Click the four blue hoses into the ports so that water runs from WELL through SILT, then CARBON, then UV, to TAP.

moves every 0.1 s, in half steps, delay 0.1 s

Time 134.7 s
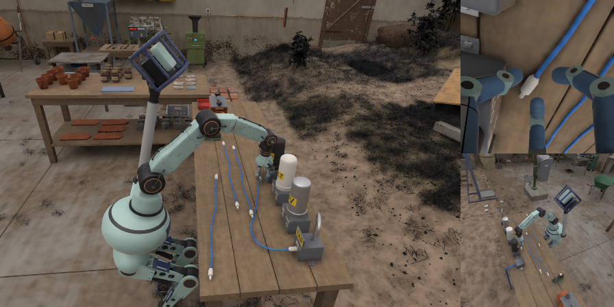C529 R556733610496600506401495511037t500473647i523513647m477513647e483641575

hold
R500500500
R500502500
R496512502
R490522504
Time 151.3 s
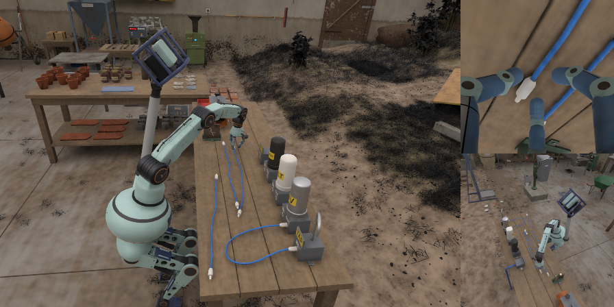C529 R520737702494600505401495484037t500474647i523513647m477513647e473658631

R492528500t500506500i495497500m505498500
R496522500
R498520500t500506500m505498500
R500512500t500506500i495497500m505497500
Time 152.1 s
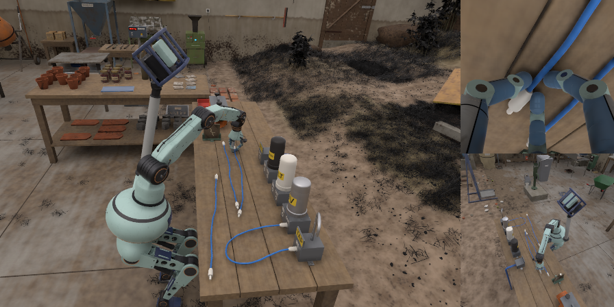C529 R519743702494600505401495484017t500485647i514508647m485509647e473659632

R498506500t500507499i494497499m505496499
Rt500508499i493496499m506496499
Rt500503498i493495498m505496499
R496510500i497497498m505495499
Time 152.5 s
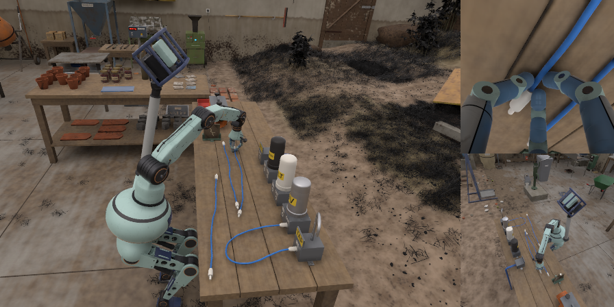C529 R519743702494600506401495484011t500487649i512508649m490508647e473659632

Ri498498498m505495499
Rm505495499
Rt500502499m505495499
Rm505494499
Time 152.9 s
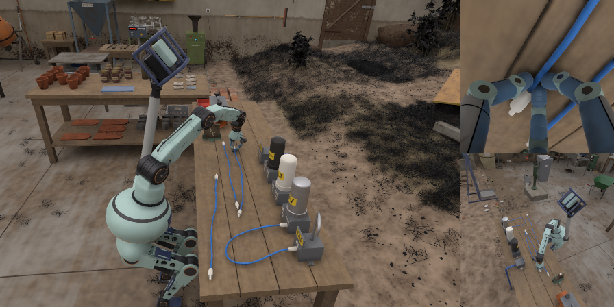C529 R519743702494600505401495484008t500486647i511507648m494506648e473659632

Rt500504498i496497498m503496497
Rt500508496i491494495m508493494
Rt500513494i486491492m513490490
Rt500514494i486491491m515489489
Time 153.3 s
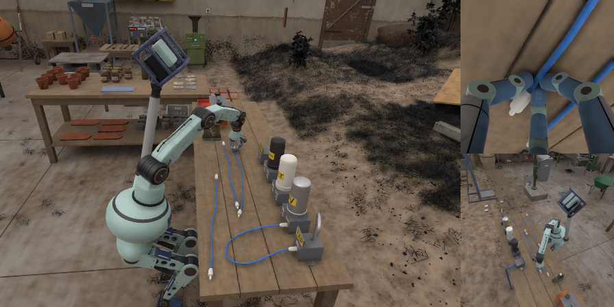C529 R519743702494600505401495484006t500486647i509506647m495506647e473659632

hold
hold
R498498498500508500500t500516492i484488489m519486486
R498488494498520500500t500528482i471481473m532478468
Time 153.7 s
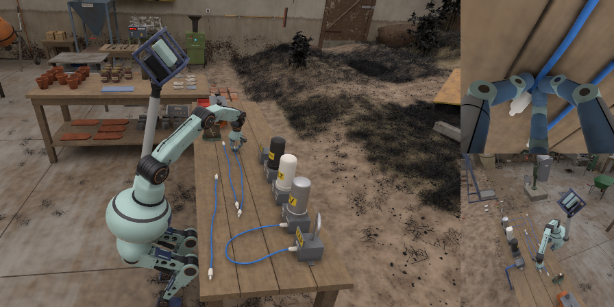C529 R519743702494600506401495485004t500487647i506506646m495506647e473659632

R500470490498534500500t500535474i464477461m539474455
R504456484500542500500t500530479i468479469m534477464
R508454476500548498500t500525485i474482477m529480473
R510460470500552498500t500520488i479485482m524483479
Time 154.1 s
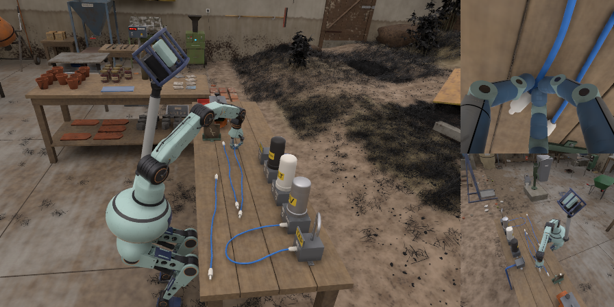C529 R519736700496600506401496511002t500488646i506506645m496505647e472654629

R514470464498556498500
R516480458498556498500t500523486i476484480m526482476
R518490454498554498500
R520498452498554498500t500521488i479485483m524483479
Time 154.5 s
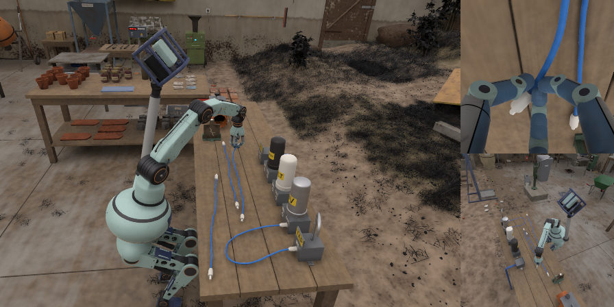C529 R522731691501600506414497551002t500488646i506506645m496505647e470646622

R520506454498554498500
R522508454500554498500
R522510456500554498500
R524510458498554498500
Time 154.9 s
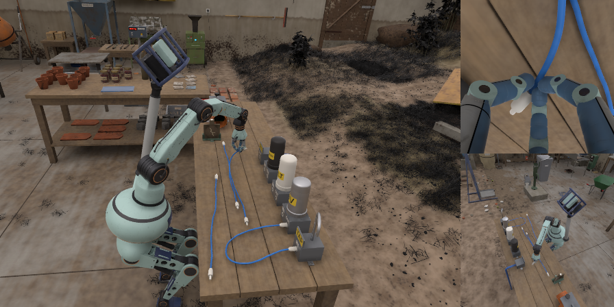C529 R527732681504600505441498581002t500488646i506506645m496505647e470642617

R526514458498552498500
R526516460498548498500
R520514470498540498500
R514510482500530498500
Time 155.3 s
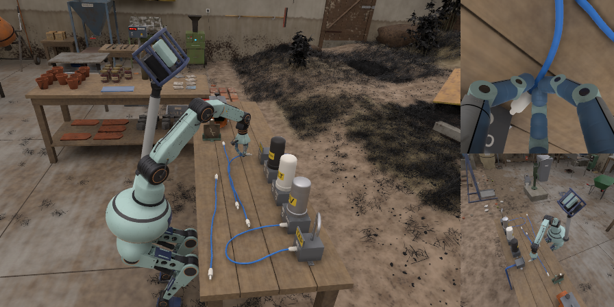C529 R532735672507600502475500597002t500488646i506506645m496505647e472641613

R508504492500516498500
hold
hold
hold
R510498500500498500500
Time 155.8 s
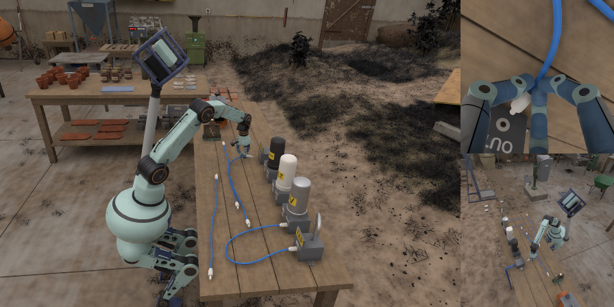C529 R534736670508600501485500599002t500488646i506506645m496505647e472641613

R520496500
R524498500500498498500
R524498500
R524498500
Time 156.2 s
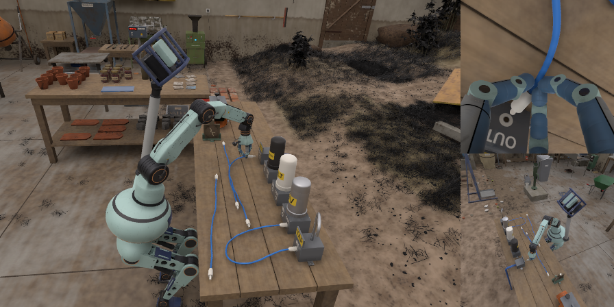C529 R537735670509600501484500599002t500488646i506506645m496505647e474642613

R524500502500498498500
R518504504
R512508504
R510508504
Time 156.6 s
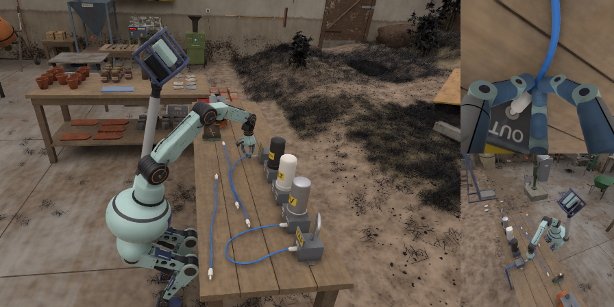C529 R542735671510600501483500598002t500488646i506506645m496505647e476645614

R508506504
R506506504
R506504504
R510502502
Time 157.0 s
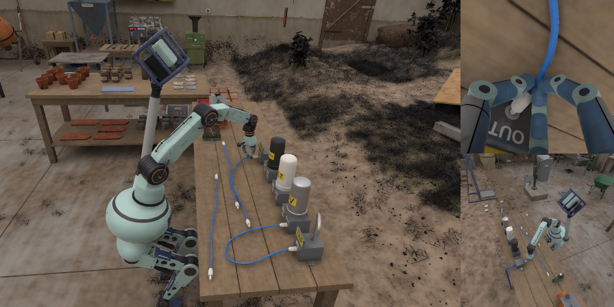C529 R544737671510600501483500598002t500488646i506506645m496505647e477647615

R514498500
R518496500t500523486i476484480m526482476
R522498502t500527483i472482474m530479470
R522500502t500530479i468480469m534477464
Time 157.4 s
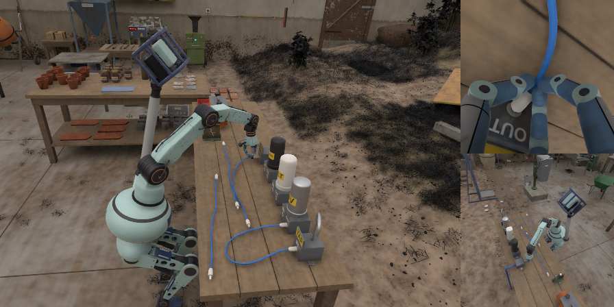C529 R546737672510600501483500598002t500488646i506506645m496506647e478649616

R524500502t500533476i465478463m537475458
R530500502502502498500t500536471i462476456m539474451
R528502502t500539467i460475450m541473444
R526500502t500538468m540473445
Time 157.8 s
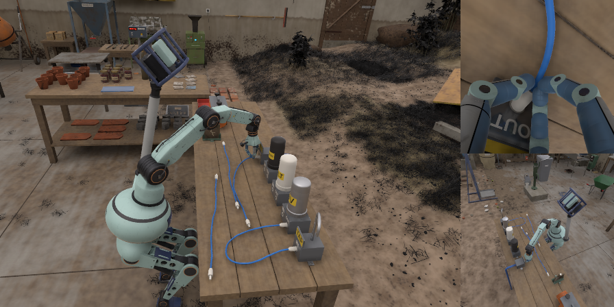C529 R548737672509600501483501598002t500488646i506506645m497506646e480652617

hold
hold
R518500502
R512500500
